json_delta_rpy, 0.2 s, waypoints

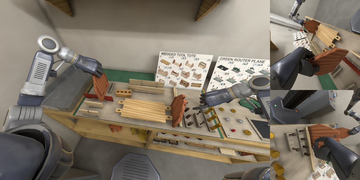R 477 -348 155, 48 10 -87, -47 87 -16, 0, tips 33 78 94, 29 110 121, 5 40 64, -10 37 59, -22 38 54. L 505 306 270, 47 0 -88, 11 99 6, 11, tips 16 -34 124, 22 -61 125, 4 -58 125, -12 -56 121, -28 -56 109. Base. Head 9 49. Camera 111 12 624, 65 10 -75, 15 -99 0

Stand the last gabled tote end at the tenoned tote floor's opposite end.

{"right": {"position": {"x": 0.2, "y": 0.1, "z": 0.0}, "thumb": {"thumb_x": -0.6, "thumb_y": 0.4, "thumb_z": 0.4}, "index": {"index_x": -0.1, "index_y": 0.3, "index_z": 0.3}, "middle": {"middle_x": 0.0, "middle_y": 0.0, "middle_z": 0.7}, "ring": {"ring_x": -0.1, "ring_y": 0.1, "ring_z": -0.4}, "little": {"little_x": 0.2, "little_y": 0.0, "little_z": 0.0}}, "left": {"position": {"x": -31.6, "y": -40.0, "z": -2.1}, "rotation": {"roll": -0.4, "pitch": 0.3, "yaw": -0.1}, "grip": 0.00, "thumb": {"thumb_x": -1.5, "thumb_y": -16.0, "thumb_z": -5.6}, "index": {"index_x": -0.7, "index_y": 8.0, "index_z": -2.6}, "middle": {"middle_x": 0.6, "middle_y": 5.2, "middle_z": -1.7}, "ring": {"ring_x": 0.2, "ring_y": 1.8, "ring_z": -0.7}, "little": {"little_x": 0.0, "little_y": -0.1, "little_z": 0.0}}, "base": {"forward": -0.2, "left": -0.1, "turn_left": 0.0}}
